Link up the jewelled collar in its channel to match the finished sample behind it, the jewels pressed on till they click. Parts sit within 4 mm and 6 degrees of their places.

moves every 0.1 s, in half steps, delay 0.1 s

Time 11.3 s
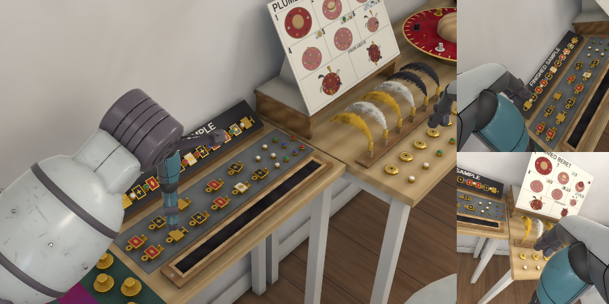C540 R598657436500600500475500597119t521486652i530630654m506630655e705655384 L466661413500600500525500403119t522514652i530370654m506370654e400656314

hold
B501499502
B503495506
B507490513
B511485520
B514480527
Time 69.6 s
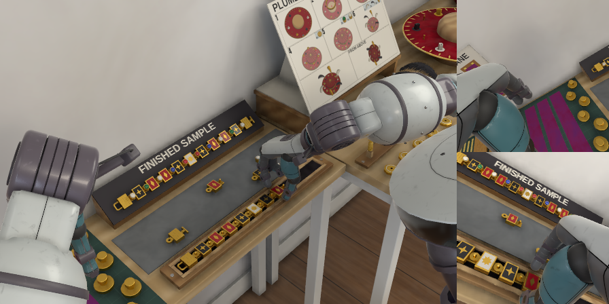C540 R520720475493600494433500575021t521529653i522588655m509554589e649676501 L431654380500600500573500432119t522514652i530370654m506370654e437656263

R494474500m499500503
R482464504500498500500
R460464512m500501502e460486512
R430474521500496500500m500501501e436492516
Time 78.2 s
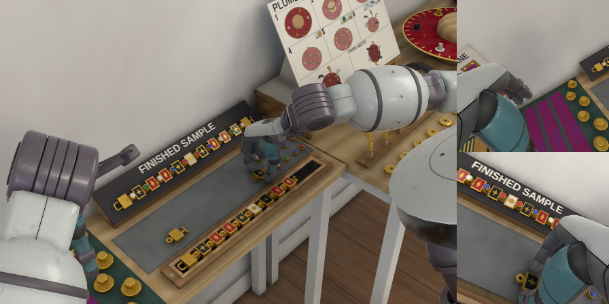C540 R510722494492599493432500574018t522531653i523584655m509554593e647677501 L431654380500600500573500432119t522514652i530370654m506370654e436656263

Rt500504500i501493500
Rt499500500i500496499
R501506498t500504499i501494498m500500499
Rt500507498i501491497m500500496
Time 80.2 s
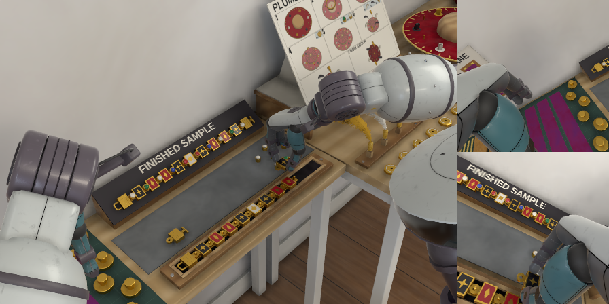C540 R524713491492599494434499575013t521534653i523579655m509556579e662671497 L431654380500600500573500432119t522514652i530370654m506370654e437656263

R528516495
R511510497
hold
hold
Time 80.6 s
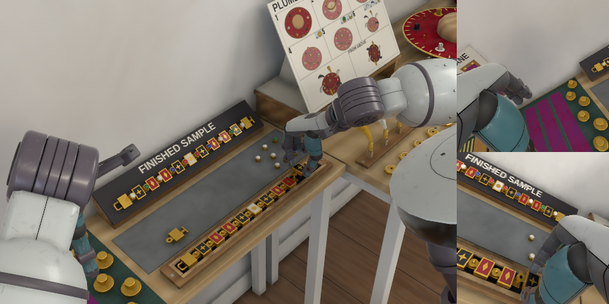C540 R534716489491599493435500576013t521534653i523579655m509556579e670670494 L431654380500600500573500432119t522514652i530370654m506370654e437656263

hold
R498504501501500498500
R498510501
R498514499
R500516500502498501500t501508498i501493498
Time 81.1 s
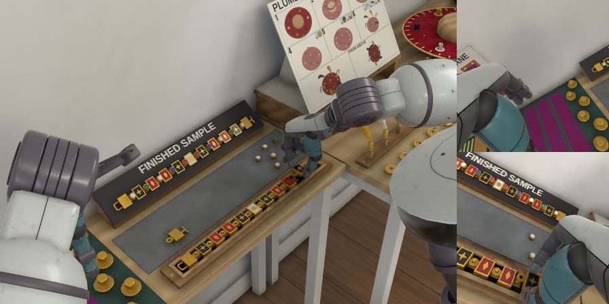C540 R534717489492599493434500576013t521534653i523579655m509556579e670670494 L431654380500600500573500432119t522514652i530370654m506370654e437656263

R500514500t500503500i500497500
R502512501500500500500t500499500i500501500
R502508501
Rt500499500
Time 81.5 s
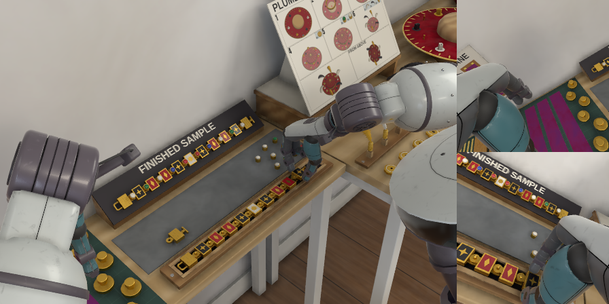C540 R534719489492600494434500575014t521533654i523580655m509556579e670671494 L431654380500600500573500432119t522514652i530370654m506370654e437656263

Rt500499500i500501500
Rt500497500i499503500
Rt500494500i499508500m500499504
Rt501496500m500499508
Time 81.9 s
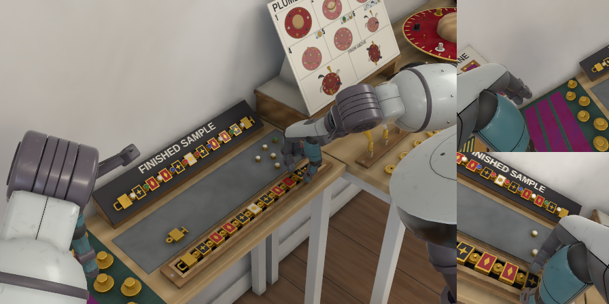C540 R534720489492599493434500575016t521532653i523582655m509556579e670671494 L431654380500600500573500432119t522514652i530370654m506370654e437656263

Rt501499500i500504500m500498509
Rm500500508
R500494500t500501500i500499500m500500506
R500486500m500500503
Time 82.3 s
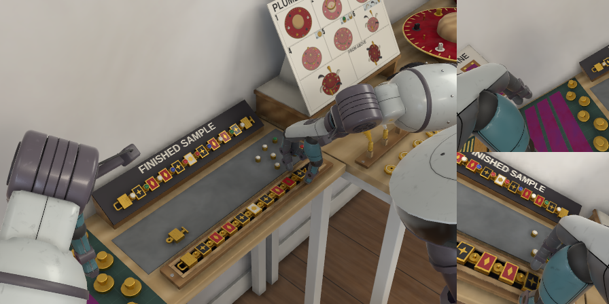C540 R534720489492599493434500575022t522528653i522588655m509554588e670671494 L431654380500600500573500432119t522514652i530370654m506370654e437656263

R493474496m499500502e490488506
R482464489
R459460477
R430466461
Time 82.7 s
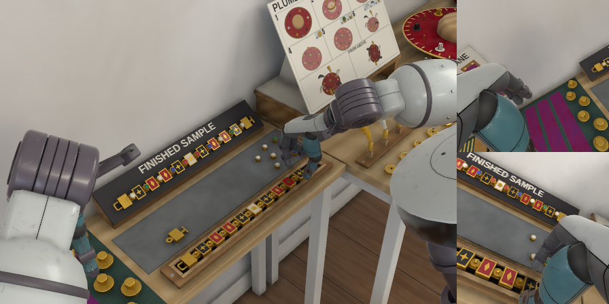C540 R533715489492599494434500575022t522529654i522588655m508554592e668670495 L431654380500600500573500432119t522514652i530370654m506370654e437655263

R404476448500498500500
R390488438e359516541
R385496434e350514535
R385498434e347514523
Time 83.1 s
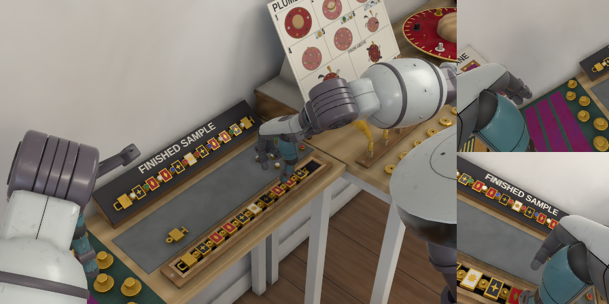C540 R516710479492599493434500575022t521529654i522588655m508554592e646673502 L431654380500600500573500432119t522514652i530370654m506370654e437656263

R385500434499498502500e350516512
R385500434e352512502
R386502432
R386500432
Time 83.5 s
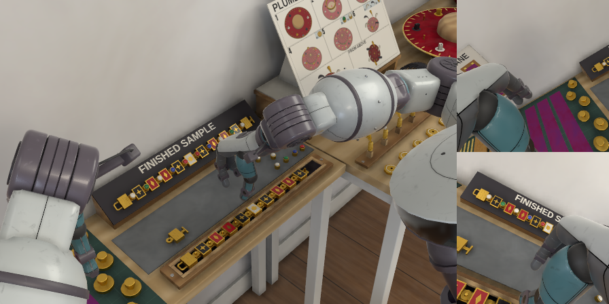C540 R495710467492599493433500574022t521529654i522588655m508554592e615675504 L431654380500600500573500432119t522514652i530370654m506370654e437656263

R389508435
R396520441499498502500
R416530451
R443528466
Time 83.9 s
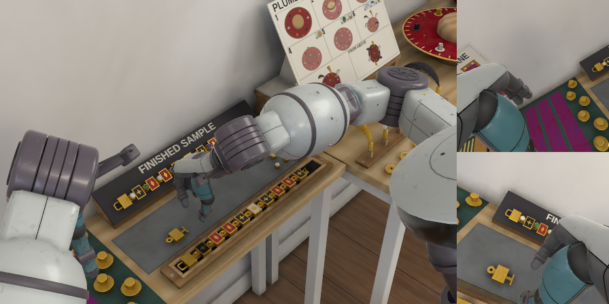C540 R470712451493599493433500574022t521529654i522588655m508554592e587677500 L431654380500600500573500432119t522514652i530370654m506370654e437655263

R470520482501500502500
hold
R498504499
hold
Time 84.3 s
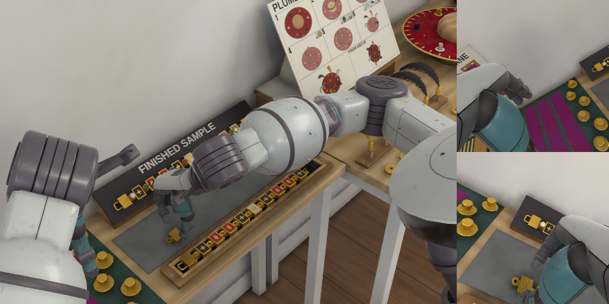C540 R462716446492599494432499574022t521529654i522588655m508554592e578680496 L431654380500600500573500432119t522514652i530370654m506370654e437656263

hold
R498514499
R496526499
R498532499
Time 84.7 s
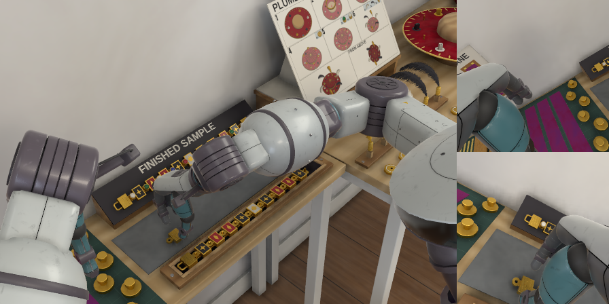C540 R462718446492599494432499573022t521529654i522588655m508554592e578680496 L431654380500600500573500432119t522514652i530370654m506370654e437656263

R499526502t500503500i500496500
R499518502t500506500i501493500
R500512500
R501508498t500505500i501493500
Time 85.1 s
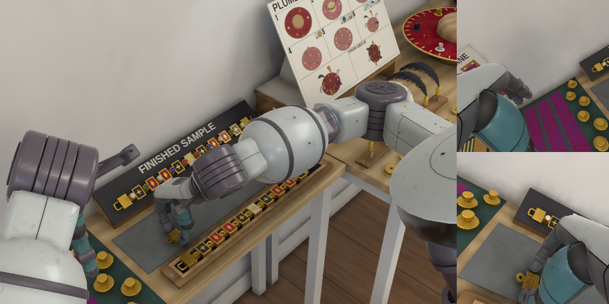C540 R462722446492599494432499573016t522532654i523583655m508554592e579683496 L431654380500600500573500432119t522514652i530370654m506370654e437656263

Rt500505500i500496500
R500504500t500502499i500496499
Rt501506498i501492497m500500498
Rt501509497i502489496m501500496
Ri501491498
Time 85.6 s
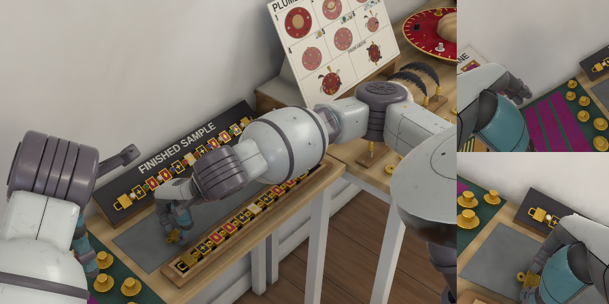C540 R462723446492599494432499573013t521534654i523581655m508554592e579683496 L431654380500600500573500432119t522514652i530370654m506370654e437656263

Rm500500496
Rm500500496
Rm500500496
R500498500
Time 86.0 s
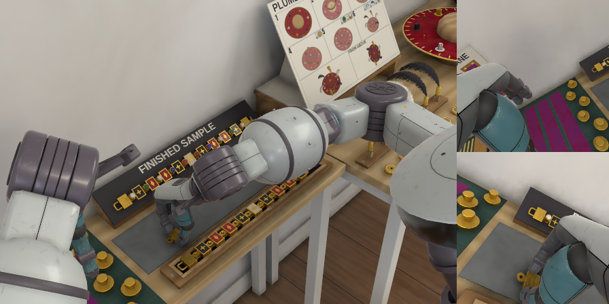C540 R462723446492599494432499573012t521534653i523579655m509554587e579683496 L431654380500600500573500432119t522514652i530370654m506370654e437656263

R500488500m500500496
R500476500
R500464500
R507456504m500501497
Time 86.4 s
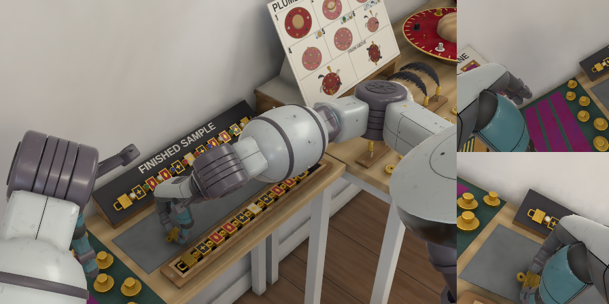C540 R462721446492599494432499573012t521534653i523580655m509554582e579682496 L431654380500600500573500432119t522514652i530370654m506370654e437656263

R518452511
R541460525 L500500500
R567470543
R591480555
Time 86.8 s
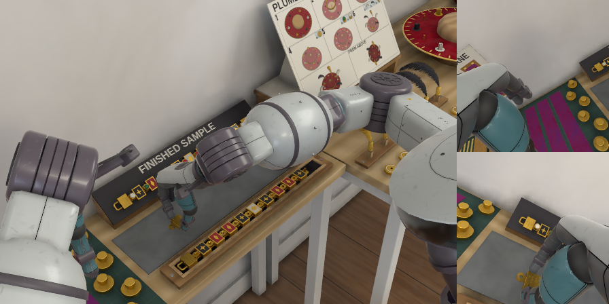C540 R465712448492599494432499574013t521534653i523580655m509555579e582678498 L431654380500600500573500432119t522514652i530370654m506370654e437656263

R603490563500502500500
R609498566
R611500567
R611500567
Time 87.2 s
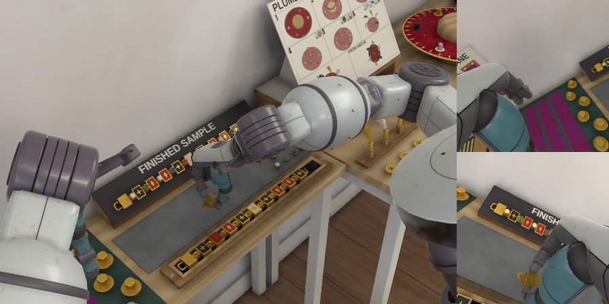C540 R482709459491599494433499574013t521534653i523580655m509555579e606676504 L431654380500600500573500432119t522514652i530370654m506370654e437656263

R611502567499502498500
R611500567e644480487
R609500566e644476478
R609500566e647476469
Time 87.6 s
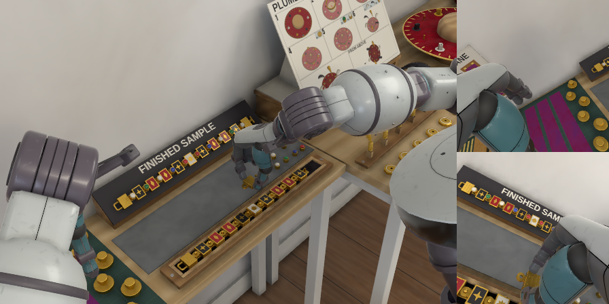C540 R504709473491599493433499575013t521534653i523580655m509555579e635674504 L431654380500600500573500432119t522514652i530370654m506370654e437656263

R609500564501502498500e643478461
R605508563e632476454
R598522559
R580530548498502499500
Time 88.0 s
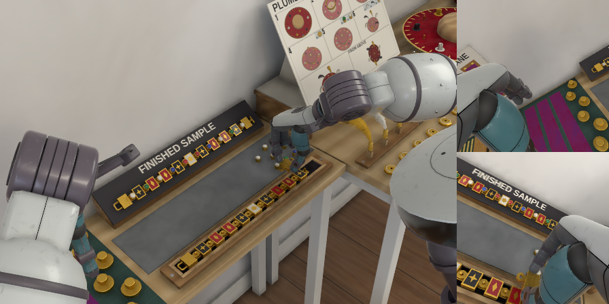C540 R529710489491599494434499575013t521534653i523580655m509555579e664669497 L431654380500600500573500432119t522514652i530370654m506370654e437656263

R555528533
R530518518
R511510507
R501502502
